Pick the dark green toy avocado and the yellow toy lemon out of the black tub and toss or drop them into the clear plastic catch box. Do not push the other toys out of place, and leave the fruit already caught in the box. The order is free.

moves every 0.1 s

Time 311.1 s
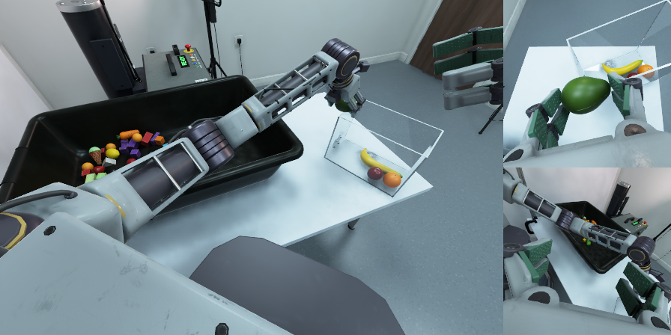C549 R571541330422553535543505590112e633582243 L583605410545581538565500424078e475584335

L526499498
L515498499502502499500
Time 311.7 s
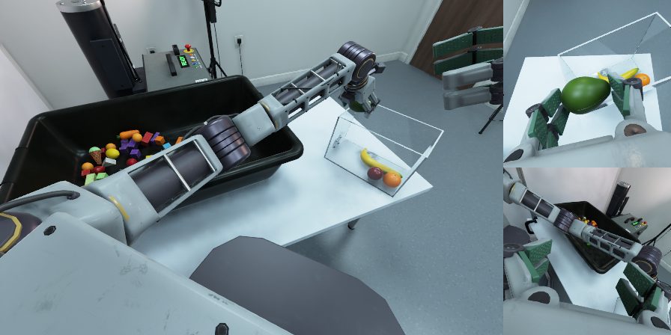C549 R571541330422553535543505590112e633582243 L592605410548579539562500422078e482580333

hold
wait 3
L497498500
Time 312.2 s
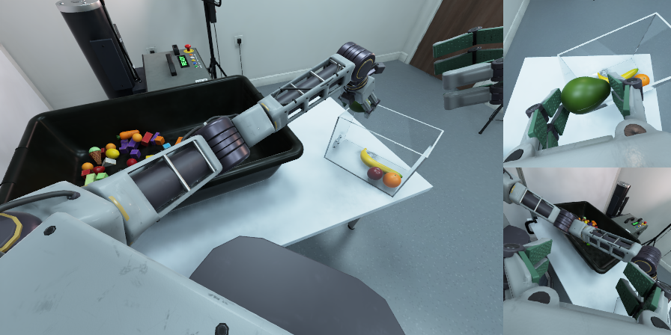C549 R571541330422553535543505590112e633582243 L592605410548579539562500422078e482581333

hold
hold
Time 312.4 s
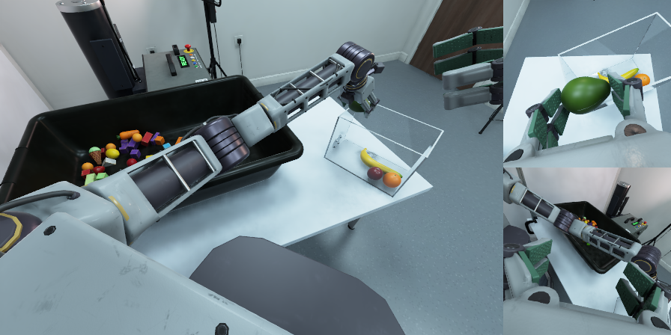C549 R571541330422553535543505590112e633582243 L592605410548579539563500422078e481581333

L498499499
hold
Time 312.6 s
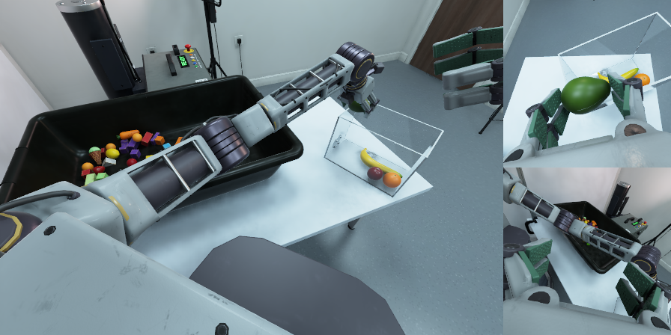C549 R571541330422553535543505590112e633582243 L592605410548579539563500422078e481581333

hold
L504502501501498499500
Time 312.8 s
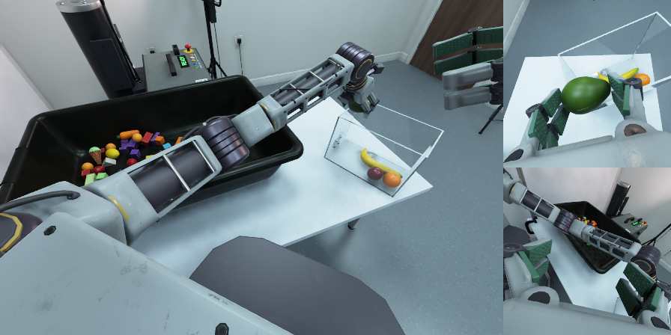C549 R571541330422553535543505590112e633582243 L592605410548578539563500422078e481581333

L510507502503495497500
L518512503504495496500
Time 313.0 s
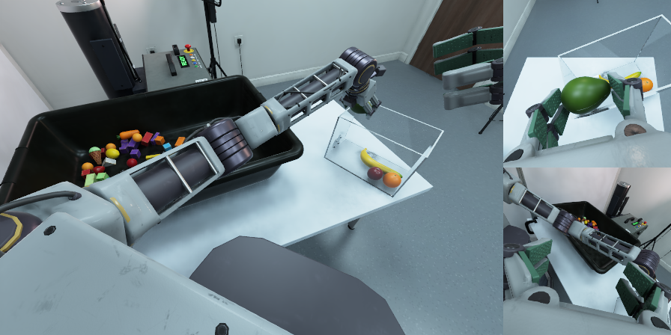C549 R571541330422553535543505590112e633582243 L595608411548576543566500425078e483581332

L521516504503495497500
L518513503502497498500
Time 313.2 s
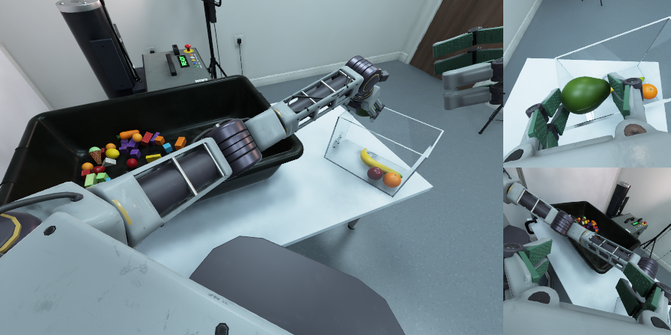C549 R571541330422553535543505590112e633582243 L599611412548575545568500426078e488579329

L512507501501499499518
L504503500
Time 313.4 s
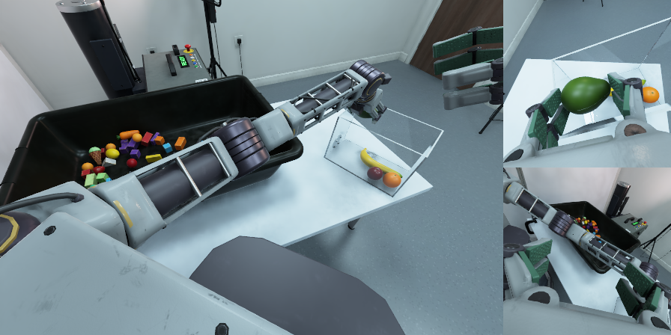C549 R571541330422553535543505590112e633582243 L602613412548575546568500427078e492577328

hold
L498498499
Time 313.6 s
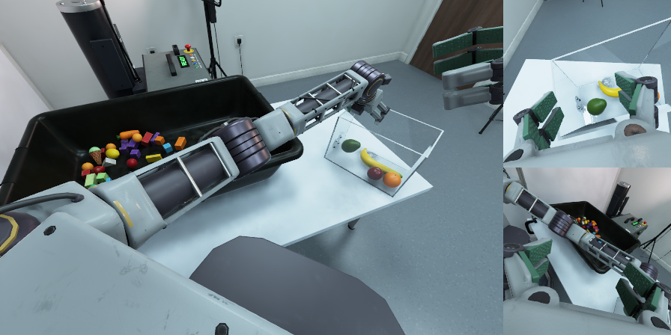C549 R571541330422553535543505590112e633582243 L603613413548575546568500427096e492577327

hold
hold
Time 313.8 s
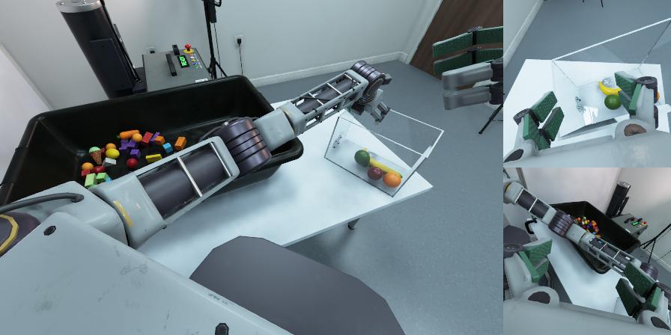C549 R571541330422553535543505590112e633582243 L603613413548575546568500427096e493577327

hold
hold
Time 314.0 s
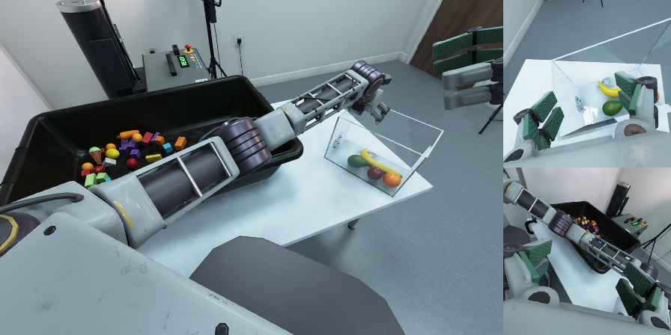C549 R571541330422553535543505590112e633582243 L603613413548575546568500427096e492577327

hold
hold
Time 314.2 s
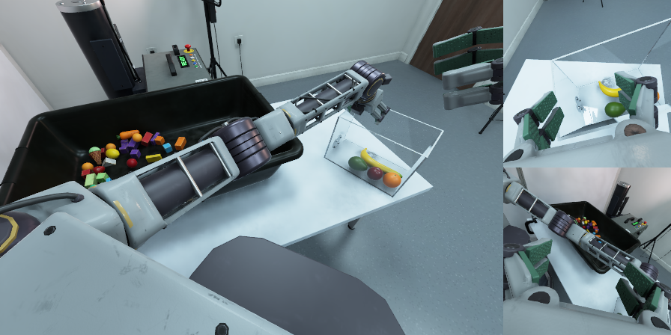C549 R571541330422553535543505590112e633582243 L603613413548575546568500427096e493577327

hold
hold
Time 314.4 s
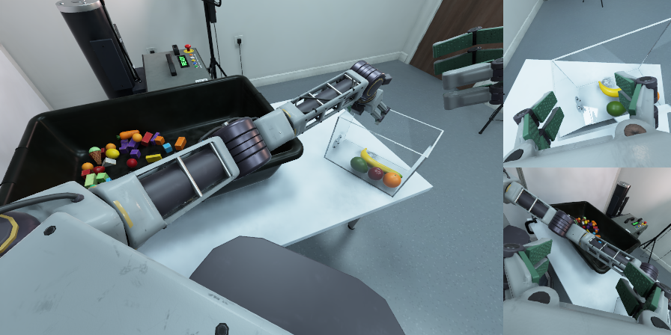C549 R571541330422553535543505590112e633582243 L603613413548575546568500427096e492577327

hold
hold
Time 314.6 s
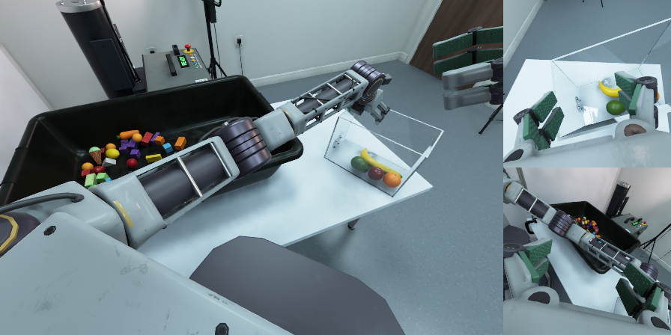C549 R571541330422553535543505590112e633582243 L603613413548575546568500427096e492577327

hold
hold
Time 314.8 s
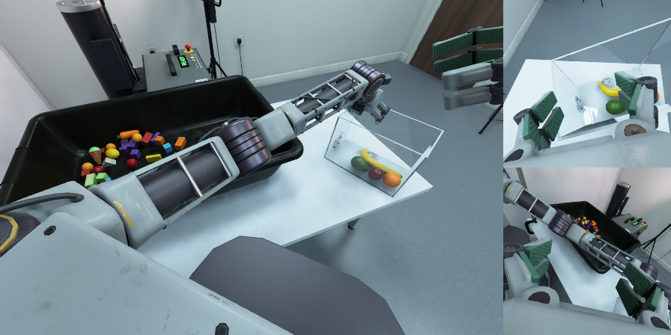C549 R571541330422553535543505590112e633582243 L603613413548575546568500427096e492577327

hold
hold
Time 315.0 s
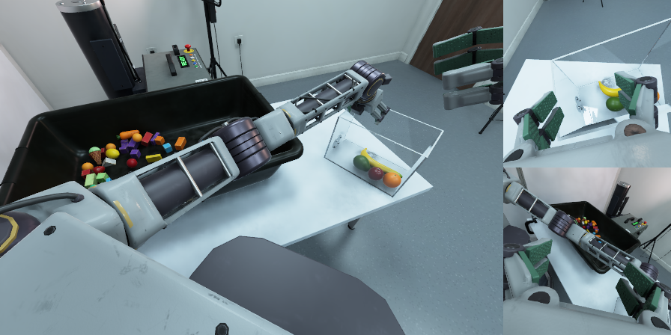C549 R571541330422553535543505590112e633582243 L603613413548575546568500427096e492577327

hold
hold
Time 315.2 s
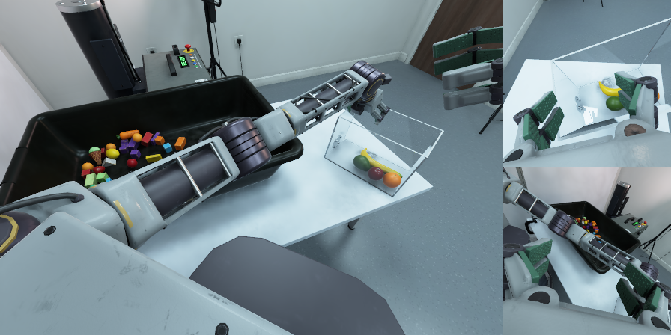C549 R571541330422553535543505590112e633582243 L603613413548575546568500427096e492577327

hold
hold
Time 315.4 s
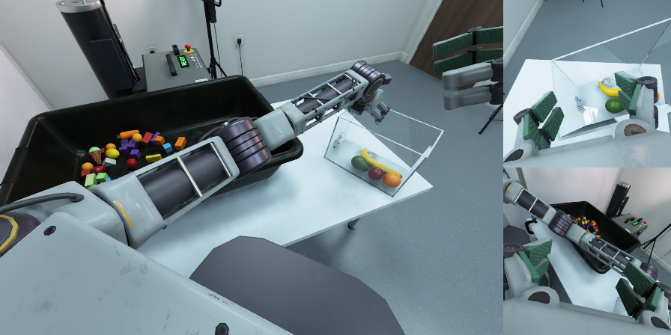C549 R571541330422553535543505590112e633582243 L603613413548575546568500427096e492577327

hold
hold
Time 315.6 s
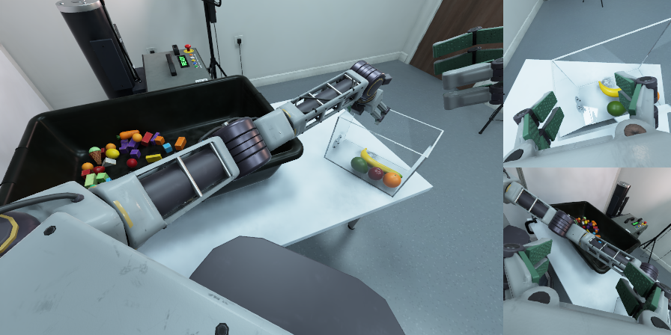C549 R571541330422553535543505590112e633582243 L603613413548575546568500427096e492577327

hold
hold
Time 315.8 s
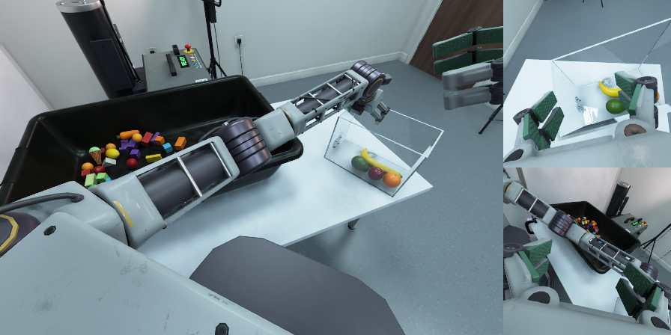C549 R571541330422553535543505590112e633582243 L603613413548575546568500427096e492577327

hold
hold
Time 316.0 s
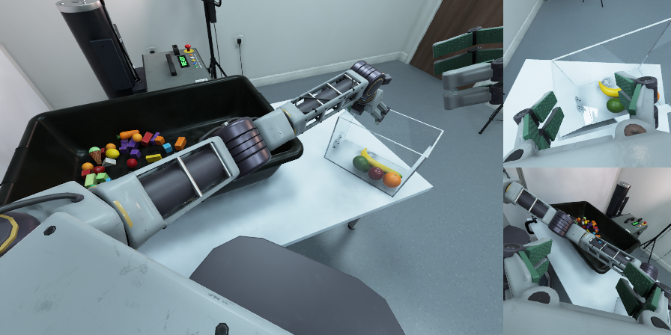C549 R571541330422553535543505590112e633582243 L603613413548575546568500427096e492577327

hold
hold
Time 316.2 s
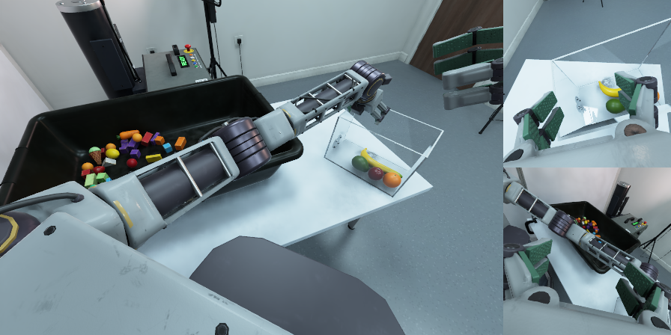C549 R571541330422553535543505590112e633582243 L603613413548575546568500427096e492577327

hold
hold
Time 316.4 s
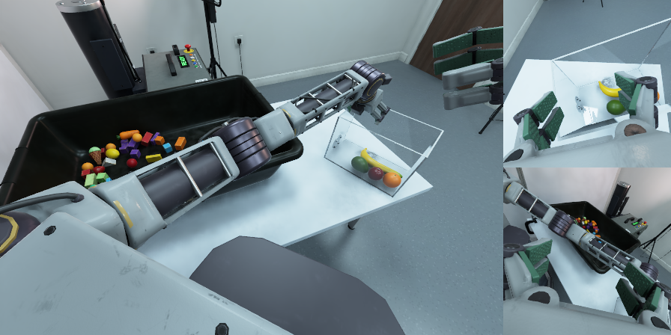C549 R571541330422553535543505590112e633582243 L603613413548575546568500427096e492577327

hold
hold
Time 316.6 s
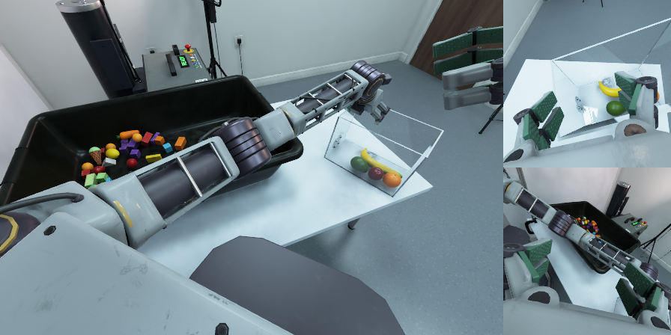C549 R571541330422553535543505590112e633582243 L603613413548575546568500427096e492577327

hold
hold
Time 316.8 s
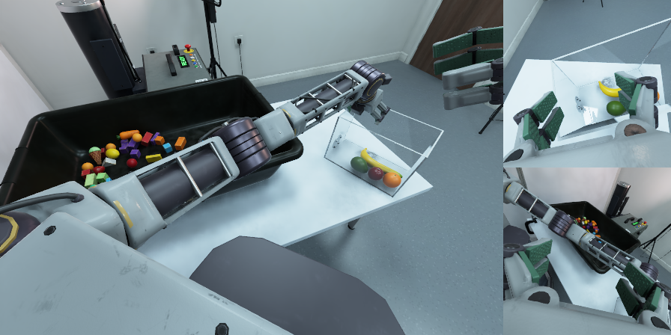C549 R571541330422553535543505590112e633582243 L603613413548575546568500427096e492577327

hold
L491493498
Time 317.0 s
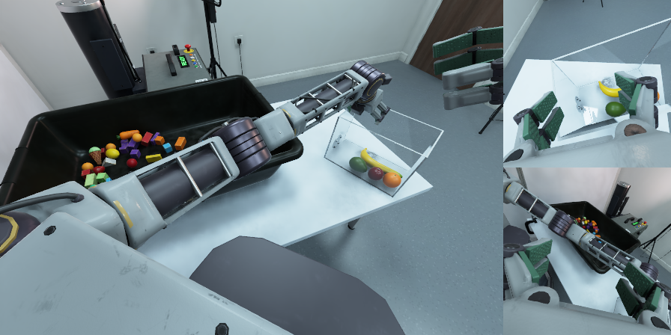C549 R571541330422553535543505590112e633582243 L603613412548575546568500427096e492577327

L483488496
L473484495500500501500
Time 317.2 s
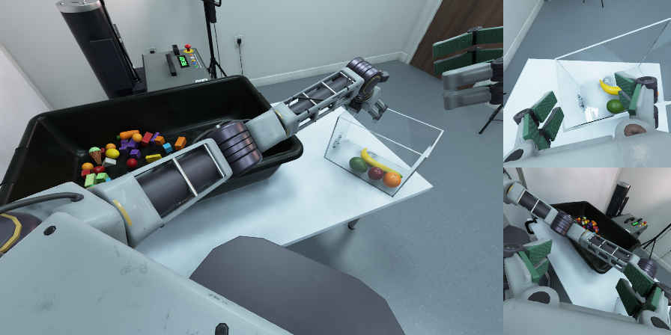C549 R571541330422553535543505590112e633582243 L598611412548575546568501427096e488580329

L465483495500501502500e467513514
L455484496500502505500
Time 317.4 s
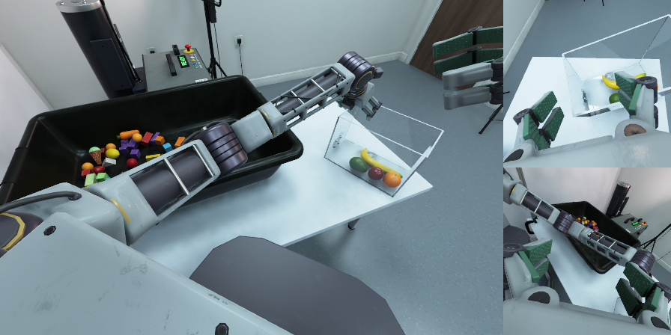C549 R571541330422553535543505590112e633582243 L590607411547575546568502427096e480583332

L446488497499503508500
L442492499498504510500
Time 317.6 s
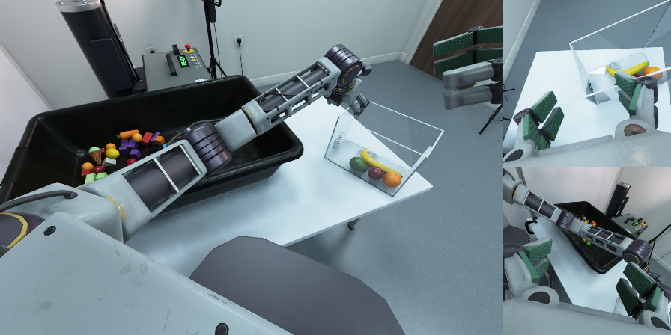C549 R571541330422553535543505590112e633582243 L579605410543578545566506425096e471586335

L441496500498505511500
L441498501498505512500
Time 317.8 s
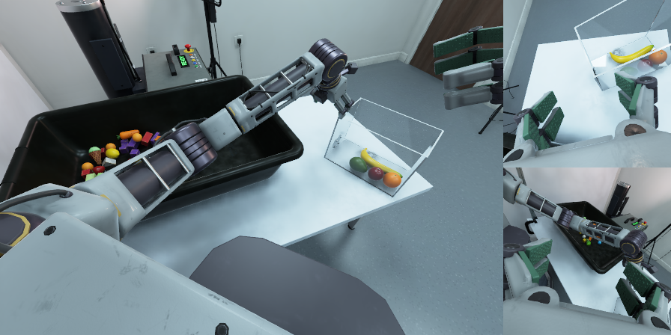C549 R571541330422553535543505590112e633582243 L570604411540581543563510423096e463588337

L440498501498505513500
L440498501498505513500e465496507
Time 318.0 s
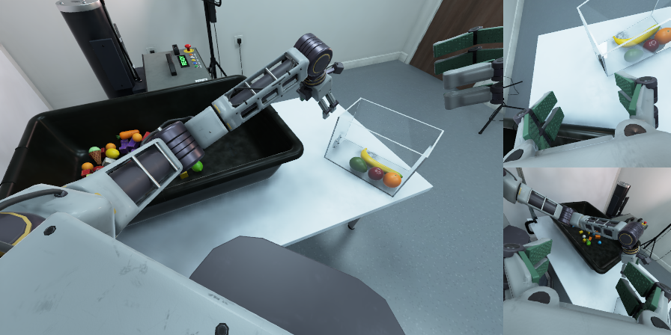C549 R571541330422553535543505590112e633582243 L554604411532585541558516420096e455588339

L440499500498505513500e463495505
L440498501498505513500
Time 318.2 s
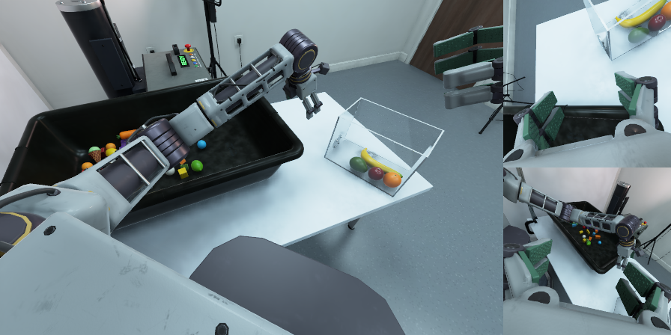C549 R571540330422553535543505590112e633582243 L542604411526588539554521418096e446587340

L440498501498505513500
L440499500498505512500
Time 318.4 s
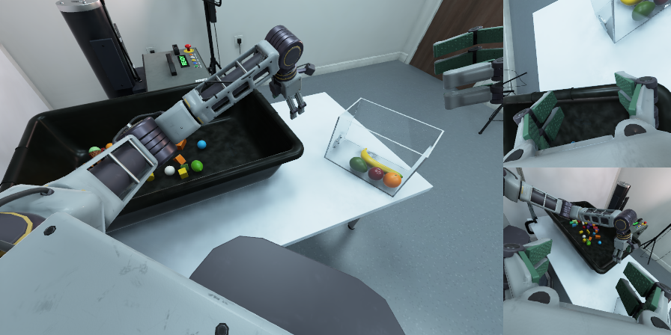C549 R571541330422553535543505590112e633582243 L529604412519591538548525416096e439586341

L440500500498505512500
L440502500498505513500
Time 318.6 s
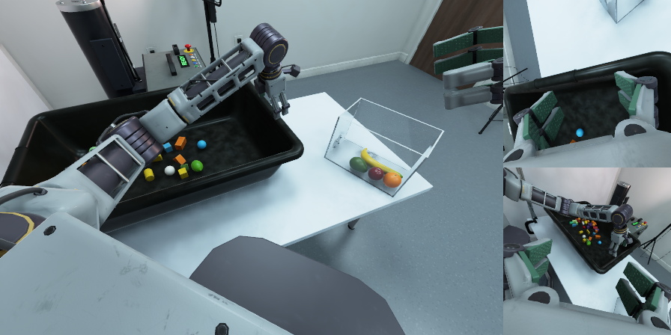C549 R571541330422553535543505590112e633582243 L516604412513592536543528414096e431586340

L441504500497505513500
L441505501497505512500
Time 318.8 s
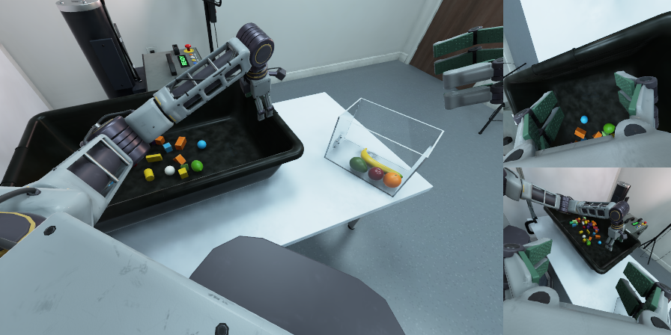C549 R571540330422553535543505590112e634582243 L507605412507593535538530413096e424585339

L441505501497505512500
L440506500497505512500
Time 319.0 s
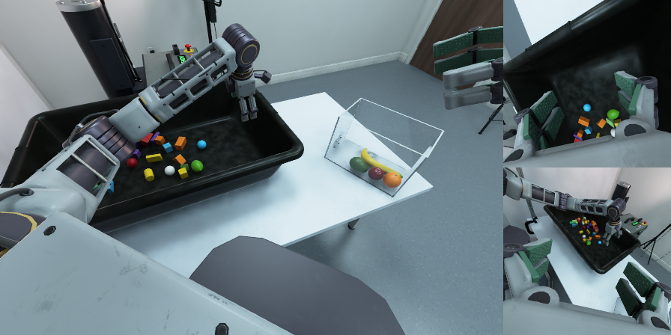C549 R571541330422553535543505590112e634582243 L492607413499595533531531410096e416583337

L441508500497504511500
L442509500496504511500
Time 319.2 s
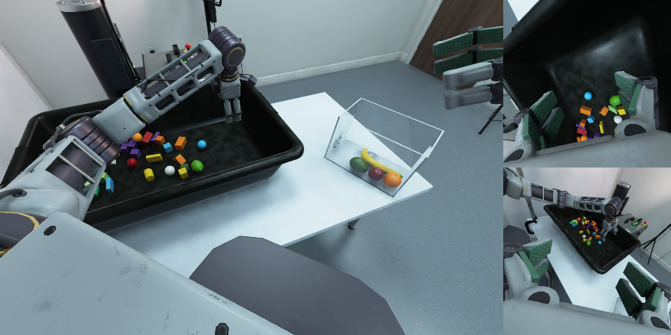C549 R571540330422553535543505590112e634582243 L479609413492595531525532409096e409582335

L443509500496505512500e472489490
L443510500497505511500
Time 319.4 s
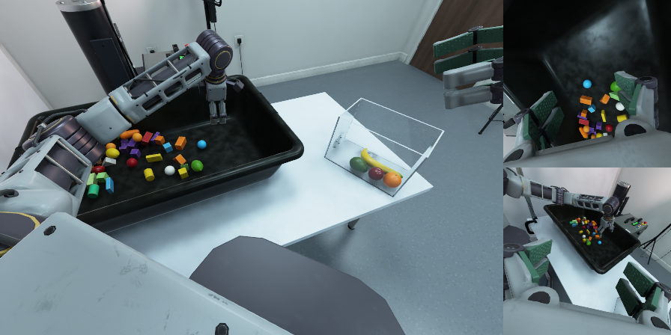C549 R571540330422553535543505590112e634582243 L467612414485595529519531407096e402580333

L443511500497505511500
L444513499496504511500
